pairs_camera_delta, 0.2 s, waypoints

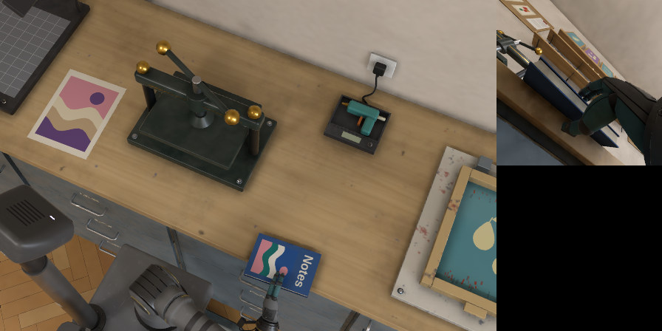R 84 322 1823, 34 -80 50, 4 -51 -86, 46, tips 13 10 104, 18 68 105, 4 69 105. Camera 2645, 1 -44 -90

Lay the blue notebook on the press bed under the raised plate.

position x=+0 y=+0 z=+0 grip=-9 thumb thumb_x=+0 thumb_y=+5 thumb_z=+0 index index_x=+0 index_y=-5 index_z=+0 middle middle_x=+0 middle_y=-5 middle_z=+0
